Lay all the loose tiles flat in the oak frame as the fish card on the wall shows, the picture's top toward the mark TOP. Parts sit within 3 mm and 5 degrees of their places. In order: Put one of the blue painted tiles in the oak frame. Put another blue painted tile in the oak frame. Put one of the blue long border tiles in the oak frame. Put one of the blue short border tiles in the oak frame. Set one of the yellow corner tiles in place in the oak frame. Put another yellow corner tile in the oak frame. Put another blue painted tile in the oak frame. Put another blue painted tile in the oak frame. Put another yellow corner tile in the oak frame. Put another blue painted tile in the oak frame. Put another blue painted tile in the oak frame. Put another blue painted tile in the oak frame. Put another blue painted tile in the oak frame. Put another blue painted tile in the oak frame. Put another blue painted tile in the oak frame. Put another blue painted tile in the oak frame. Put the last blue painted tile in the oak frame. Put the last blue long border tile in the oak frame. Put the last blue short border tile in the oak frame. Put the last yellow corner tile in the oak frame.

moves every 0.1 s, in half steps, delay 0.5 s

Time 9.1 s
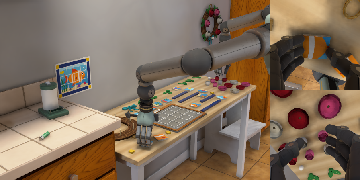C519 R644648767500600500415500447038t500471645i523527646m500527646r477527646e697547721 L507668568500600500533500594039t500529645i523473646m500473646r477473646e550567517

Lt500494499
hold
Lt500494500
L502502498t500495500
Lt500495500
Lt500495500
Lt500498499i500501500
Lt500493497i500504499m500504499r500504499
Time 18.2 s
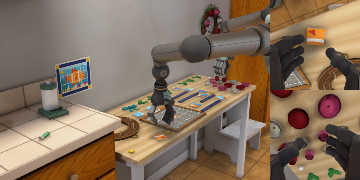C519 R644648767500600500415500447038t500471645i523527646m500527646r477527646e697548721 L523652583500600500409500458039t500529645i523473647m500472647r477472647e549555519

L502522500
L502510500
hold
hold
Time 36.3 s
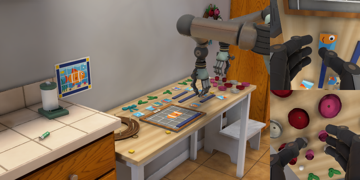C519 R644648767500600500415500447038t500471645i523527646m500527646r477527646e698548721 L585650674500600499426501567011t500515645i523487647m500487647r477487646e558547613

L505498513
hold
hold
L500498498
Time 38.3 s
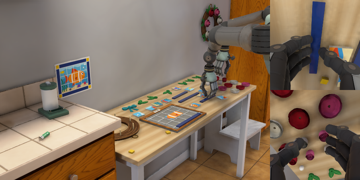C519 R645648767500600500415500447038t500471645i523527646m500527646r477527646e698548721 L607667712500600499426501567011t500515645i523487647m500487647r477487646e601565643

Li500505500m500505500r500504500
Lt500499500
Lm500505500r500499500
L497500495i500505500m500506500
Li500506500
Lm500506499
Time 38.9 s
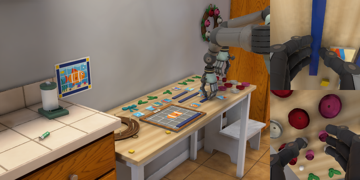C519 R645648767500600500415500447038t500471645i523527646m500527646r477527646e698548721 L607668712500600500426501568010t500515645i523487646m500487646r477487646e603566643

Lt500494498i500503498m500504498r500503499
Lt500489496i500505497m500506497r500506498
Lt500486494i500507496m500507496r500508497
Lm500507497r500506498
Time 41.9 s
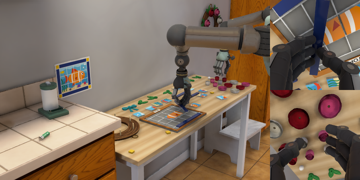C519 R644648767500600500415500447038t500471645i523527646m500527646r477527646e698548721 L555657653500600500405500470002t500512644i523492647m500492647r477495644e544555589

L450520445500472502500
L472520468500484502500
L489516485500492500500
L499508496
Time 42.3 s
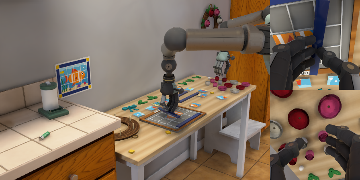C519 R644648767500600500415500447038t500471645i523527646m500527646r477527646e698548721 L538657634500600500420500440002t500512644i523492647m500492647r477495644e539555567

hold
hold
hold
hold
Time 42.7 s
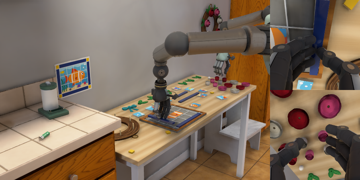C519 R644648767500600500415500447038t500471645i523527646m500527646r477527646e698548721 L526661621500600500436500424002t500512644i523492647m500492647r477495644e539558556

L502504498502500502500
L503510496
L503514496502498502500
L502514498
L503510496
L502508498
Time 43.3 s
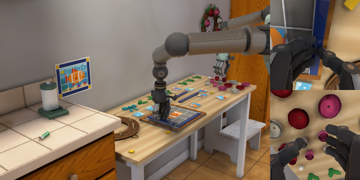C519 R644648767500600500415500447038t500471645i523527646m500527646r477527646e698548721 L526662621500600500436500423002t500512644i523492647m500492647r477495644e539558556

hold
hold
hold
Li500506497m500507497
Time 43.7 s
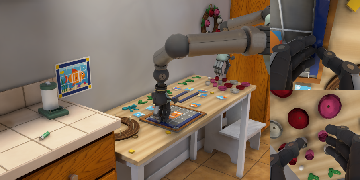C519 R644648767500600500415500447038t500471645i523527646m500527646r477527646e698548721 L526665621499600501437500423002t500512644i523492646m500492647r477495644e539560555

Lt500492497i500503498m500504498r500498501
L502500498t500498499i500498499m500499499r500495502
L502496498t500503501i500495501m500495500r500492503
L502486498i500494501m500494500e499492504
L502474498t500504501e497486504
L503458495m500498500e499480494
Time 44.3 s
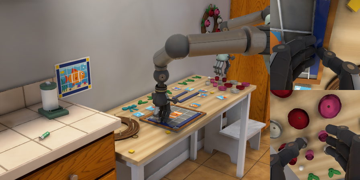C519 R644648767500600500415500447038t500471645i523527646m500527646r477527646e698548721 L526666621499600501437500423002t500512644i523492646m500492647r477495644e539560555

L505446485t500501500i500499500
L510444469
L515450456
L514466460
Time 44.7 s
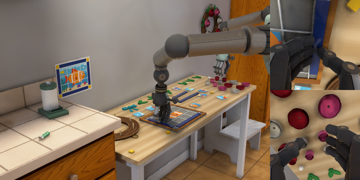C519 R644648767500600500415500447038t500471645i523527646m500527646r477527646e698548721 L526665620499600501437500423007t500513645i523489646m500489646r477488646e539560555

L510480471
L505492487
hold
L502498498
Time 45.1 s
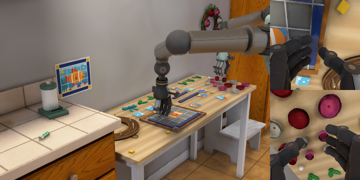C519 R644648767500600500415500447038t500471645i523527646m500527646r477527646e698548721 L527655617499600501437500423011t500515645i523486647m500486646r477487647e539555549

hold
hold
hold
Lt500503501i500496501m500497501r500495502
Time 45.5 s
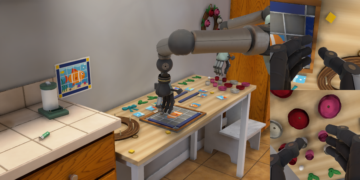C519 R644648767500600500415500447038t500471645i523527646m500527646r477527646e698548721 L529650611499600501437500423011t500515645i523486647m500486646r477487647e541554542

Lt500517505i500473505m500483505r500475505
Lt500539505i500443501m500461505r500451503
Lt500550502i500423486m500450501r500430490
Lt500546497i500439482m500454496r500440484
Li500461480m500471494
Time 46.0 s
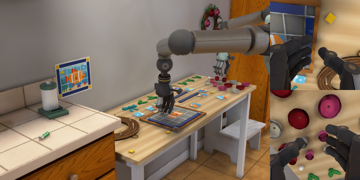C519 R644648767500600500415500447038t500471645i523527646m500527646r477527646e698548721 L529650611499600501437500423011t500515645i523486647m500486646r477487647e541554542

Lt500519494r500476485
Li500492493r500486489
Li500496496r500491493
Lt500499499m500503500
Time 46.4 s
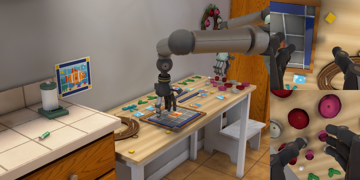C519 R644648767500600500415500447038t500471645i523527646m500527646r477527646e698548721 L529650611499600501437500423070t500543651i523438651m500455652r477444652e541554542

L502498498500502500500t500494500m500507500
L503498496500504500500t500491500i500499499m500510500
L504498493500506500500t500489500m500510500
L504498491500510500500t500490500m500511500
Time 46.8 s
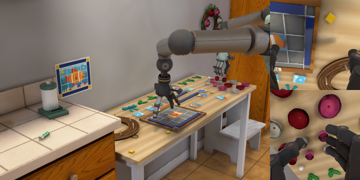C519 R644648767500600500415500447038t500471645i523527646m500527646r477527646e698548721 L529650611499600501437500423126t500574646i523400631m500426647r477400631e541554542

L504498489500512500500t500492500m500511500
L504498489500510500500t500494499m500511499
L504498489500510500500t500495499m500511500
L504498489500512500500t500494499m500511500
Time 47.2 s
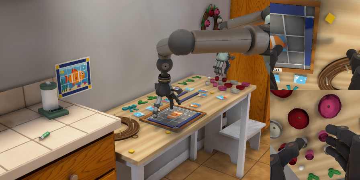C519 R644648767500600500415500447038t500471645i523527646m500527646r477527646e698548721 L529650611499600501436500424119t500569646i523398629m500433647r477398629e541554542

L504498489500512500500t500493499m500512500
L504498489500510500500t500492500m500512500
L506498489500510500500t500491500m500512500
L506498489500512500500t500491500m500512500
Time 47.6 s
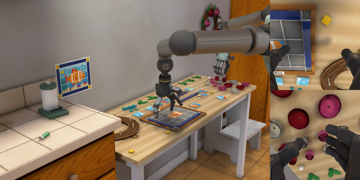C519 R644648767500600500415500447038t500471645i523527646m500527646r477527646e698548721 L530650609499600501430500429096t500559646i523398629m500446647r477398629e541554540

L504498489498512500500t500491500m500512500
L504498489498510500500t500491500m500512500
L504498489500510500500t500491500m500512500
L504498489500510502500t500490500m500512500
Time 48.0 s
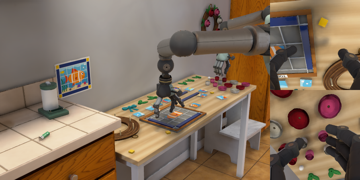C519 R644648767500600500415500447038t500471645i523527646m500527646r477527646e698548721 L530650606499600501424500436073t500552645i523398629m500461647r477398629e542554538

L506498489500512502500t500489500m500511500
L506498489500512500500t500488500m500505500
L504498489500512500500t500488500m500504500
L504498489500510500500t500488500
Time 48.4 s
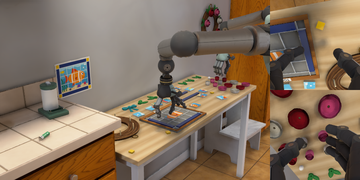C519 R644648767500600500415500447038t500471645i523527646m500527646r477527646e698548721 L531650604500600500418500442051t500542645i523398629m500474647r477398629e542554536

L504498489500510500500t500488500
L504498489500512500500t500496500m500502499
L504498489500512500500t500497498i500501502m500508497r500502501
L506500489500510500500t500498500i500499500m500501500r500499500
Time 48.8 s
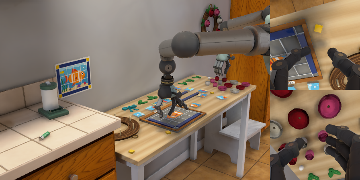C519 R644648767500600500415500447038t500471645i523527646m500527646r477527646e698548721 L532650602500600500414500450029t500531645i523398629m500485647r477398629e543555534

L506500491500508500500t500495500m500499501
L504498493500506500500t500497501
L501498494500504500500t500496500
L503498496500504500500t500497499i500501500m500505498r500501501
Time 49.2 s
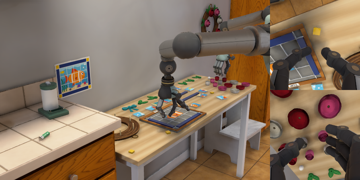C519 R644648767500600500415500447038t500471645i523527646m500527646r477527646e698548721 L533650599500600500410500457016t500521645i523398629m500487646r477398629e544555531

L502498498t500498500i500499499m500499500r500500501
Lm500499500
hold
hold
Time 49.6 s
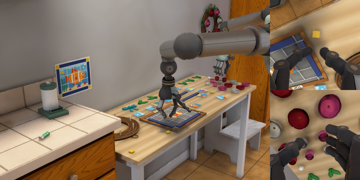C519 R644648767500600500415500447038t500471645i523527646m500527646r477527646e698548721 L533650598500600500407500462012t500518645i523397629m500488647r477397629e544555530

L502514498r500499499e498494512
L502532498500498500500e495500513
L502546498
L503554496500498500500
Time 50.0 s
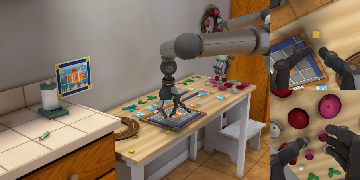C519 R644648767500600500415500447038t500471645i523527646m500527646r477527646e698548721 L533650597500600500407500464010t500516645i523400631m500488646r477397629e544555529

L503552496
L503548496
L502538498
L502522500
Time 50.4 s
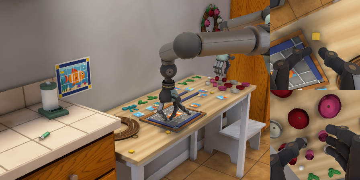C519 R644648767500600500415500447038t500471645i523527646m500527646r477527646e697548721 L533655597500600500407500463011t500515645i523398630m500487646r477399630e544555530

L502508500
hold
L502500498
Lt500499500
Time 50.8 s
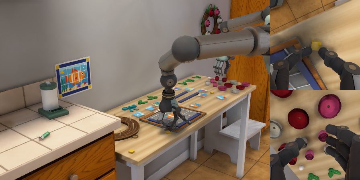C519 R644648767500600500415500447038t500471645i523527646m500527646r477527646e698548721 L533665597500600500407500462011t500515645i523398630m500487646r477399630e543558533

Lt500498500i500499499r500499499
Lt500495500
hold
Lt500495500
Lt500495500
Lt500494500
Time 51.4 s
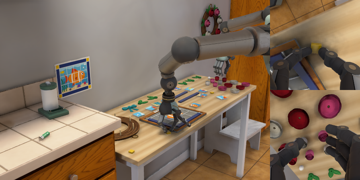C519 R644648767500600500415500447038t500471645i523527646m500527646r477527646e698548721 L533668597500600500407500463010t500515645i523399630m500487647r477399630e543559534

hold
Lt500496498m500507498
Lt500493497i500501501m500513496r500501501
Lt500492496i500503502m500514495r500503502
Li500505504m500513495r500505504
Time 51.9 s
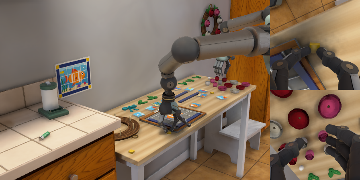C519 R644648767500600500415500447038t500471645i523527646m500527646r477527646e698548721 L533668597500600500407500463009t500512645i523399631m500485647r477399631e543559534

Lt500493497i500505504m500513495r500505504
Lt500492496i500506505m500514494r500506505
Lt500491495i500507505m500516493r500507505
Lt500490495i500505504m500517492r500505504
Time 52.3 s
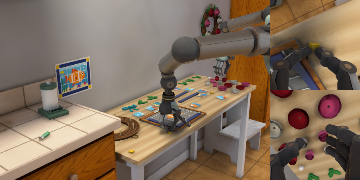C519 R644648767500600500415500447038t500471645i523527646m500527646r477527646e697548721 L533668597500600500407500463004t500508645i523399631m500487647r477399631e543559534

hold
L500500498t500488494i500503502m500519491r500503502
L500496498i500501501r500502501
L500486498
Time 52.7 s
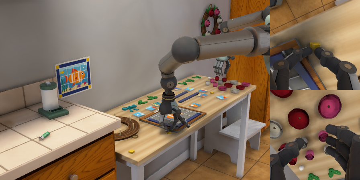C519 R644648767500600500415500447038t500471645i523527646m500527646r477527646e697548721 L533668597500600500407500463002t500508645i523405635m500488646r477405635e543559534

L502476498500498500500i500501501r500503502
L508462502500494500500r500504503
L513454507500486500500
L525458517500468500500r500501501
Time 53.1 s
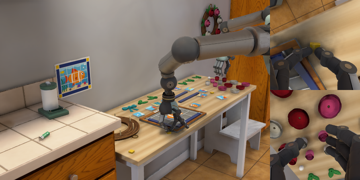C519 R644648767500600500415500447038t500471645i523527646m500527646r477527646e697548721 L533668597500600500407500463002t500508644i523410639m500488646r477409639e543559534

L537472526498450500500i500499499r500498499
L541496529498446500500e488496536
L535518526500452500500e488502538
L523524517500470500500
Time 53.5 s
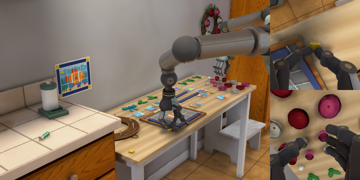C519 R644648767500600500415500447038t500471645i523527646m500527646r477527646e698548721 L534662597500600500409500459002t500508644i523412641m500488646r477413641e543558532

L513518507500486498500
L504508499
L500502498
hold
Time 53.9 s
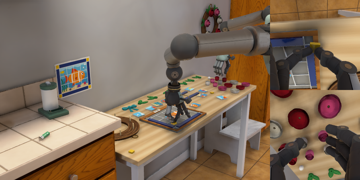C519 R644648767500600500415500447038t500471645i523527646m500527646r477527646e697548721 L541659603500600500428499431002t500508644i523415642m500488646r477412641e542557535

hold
L502504500
L502508500
L500512498
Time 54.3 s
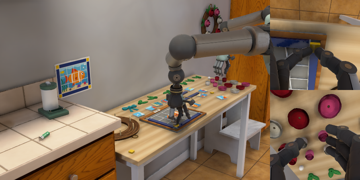C519 R644648767500600500415500447038t500471645i523527646m500527646r477527646e698548721 L543662604500600500435500424002t500508644i523416643m500488646r477412640e541558539

L500514498
L502512498
L502508500
L502504500
hold
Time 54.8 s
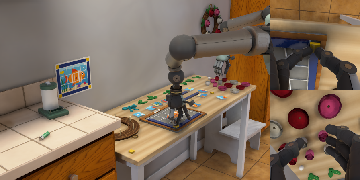C519 R644648767500600500415500447038t500471645i523527646m500527646r477527646e698548721 L543663604500600500435500424002t500508644i523416643m500488646r477412640e541559539

hold
Lt500489495
L502500498t500493496m500514494r500496497
Lt500501499i500489493m500506498r500490493
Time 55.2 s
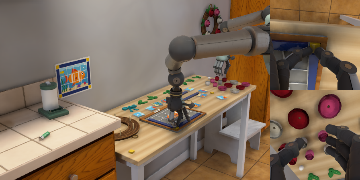C519 R644648767500600500415500447038t500471645i523527646m500527646r477527646e698548721 L543666604500600500435500424002t500508644i523416643m500488646r477412640e541559540

L500498500t500506500i500483487m500499500r500492494
L500488498t500507501i500484488r500492494
L500474498m500497501r500492493
L495458493
L487446485500498502500t500501500
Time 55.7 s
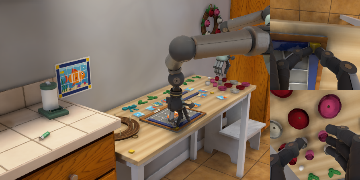C519 R644648767500600500415500447038t500471645i523527646m500527646r477527646e697548721 L543666604500600500435500424003t500508644i523416643m500488646r477410639e541560540

L469444465i500496496r500497497
L446450448500498500500i500497497
L423464427500496500500i500497497
L410480412i500496496
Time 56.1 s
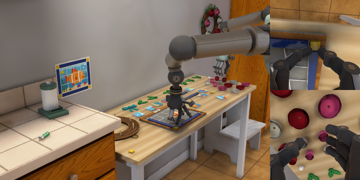C519 R644648767500600500415500447038t500471645i523527646m500527646r477527646e698548721 L543662604500600500435500424009t500514645i523401633m500487646r477400631e541559539

L403492406500496500500i500496496
L399498405500494502500
L399500405
L403498408500496502500
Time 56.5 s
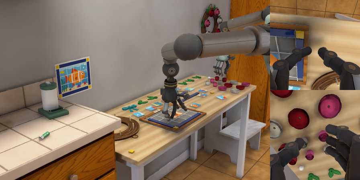C519 R644648767500600500415500447038t500471645i523527646m500527646r477527646e698548721 L533651595500600500436500423011t500515645i523400632m500486647r477400631e544556529

L413498417500496502500
L427498428
Re495504497 L447498448500498502500e493492513
L467496471
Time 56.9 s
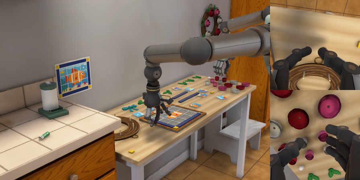C519 R644648767500600500415500447038t500471645i523527646m500527646r477527646e697548721 L512650575500600500439500421011t500515645i523400632m500486647r477400631e550557517

L484494487
hold
hold
hold
